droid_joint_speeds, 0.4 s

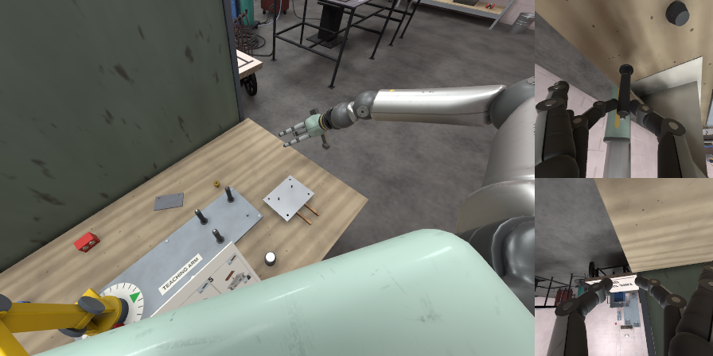R joints 94 61 -121 95 -21 -9 11, 678 -330 141, 63 24 -74, -34 94 2, 31, tips 0 -26 145, 23 102 129, 0 24 147, -23 102 129. L joints 39 134 -123 127 -28 22 -122, -64 415 115, -7 -49 -87, 99 -13 -1, 13, tips 0 16 144, 23 -83 144, 0 -15 146, -23 -83 144. Torso joints 800. Base. Camera 121 -20 703, 54 -16 -83, -28 -96 0

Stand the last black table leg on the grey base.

[0.00, 0.00, 0.00, 0.00, 0.00, 0.00, 0.00, 0.75, 0.000, 0.000, 0.000, 0.000, 0.000, 0.000, 0.000, 0.000, 0.000, 0.000, 0.000, 0.000, -0.03, 0.03, 0.17, -0.04, -0.08, 0.15, 0.09, 1.00, 0.000, 0.000, 0.000, 0.000, 0.002, 0.000, 0.000, 0.000, 0.000, 0.000, 0.002, 0.000, 0.001, 0.000, 0.000, 0.000]
